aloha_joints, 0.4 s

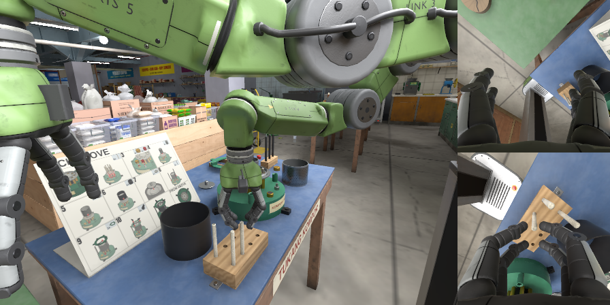R joints -52 -3 34 68 138 123 156, 340 129 882, 0 0 -100, 84 55 0, 18, tips 19 -17 147, 18 17 146, -18 17 147, -18 -17 146. L joints 42 -21 89 44 121 147 -151, 383 472 1059, 0 0 -100, 64 -77 0, 126, tips 18 74 147, 18 -74 147, -18 -74 147, -18 74 147. Torso joints 829. Base. Camera 111 544 1186, 51 -82 -28, -85 -52 -4
[0.737, -0.362, 1.557, 0.762, 2.115, 2.557, -2.642, 1.00, 0.018, 0.074, 0.147, 0.018, -0.074, 0.147, -0.018, -0.074, 0.147, -0.018, 0.074, 0.147, -0.900, -0.052, 0.596, 1.180, 2.400, 2.142, 2.718, 0.14, 0.019, -0.017, 0.147, 0.018, 0.017, 0.146, -0.018, 0.017, 0.147, -0.018, -0.017, 0.146, 0.829, 0.000, 0.000, 0.000]

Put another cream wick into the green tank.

[0.737, -0.362, 1.558, 0.763, 2.114, 2.558, -2.641, 1.00, 0.018, 0.074, 0.147, 0.018, -0.074, 0.147, -0.018, -0.074, 0.147, -0.018, 0.074, 0.147, -0.899, -0.053, 0.596, 1.181, 2.401, 2.141, 2.718, 0.04, 0.019, -0.009, 0.146, 0.018, 0.011, 0.146, -0.018, 0.009, 0.147, -0.018, -0.011, 0.146, 0.829, 0.000, 0.000, 0.000]
